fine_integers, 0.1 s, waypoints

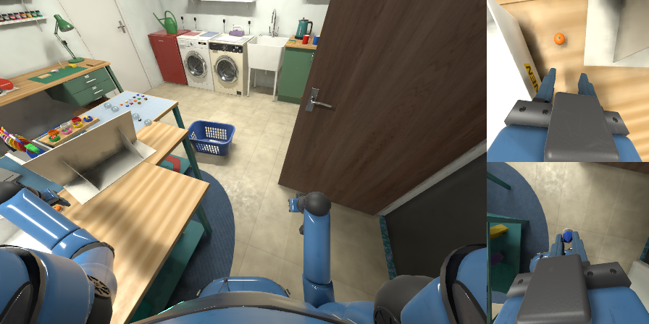R 431 -226 857, 41 0 -91, 0 -100 0, 19. L 403 751 904, 25 30 -92, 77 -64 0, 46. Base. Head 0 49. Camera 108 0 1520, 66 0 -75, 0 -100 0
43146,-22617,85743,30687,-10,6587,1855,40319,75055,90372,-26465,-12404,-5369,4585,0,0,0,-19,8492

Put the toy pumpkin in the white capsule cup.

43165,-22613,85730,30724,-106,6555,1678,41252,77496,90354,-26521,-12286,-5395,4585,15,-41,5,-47,8492
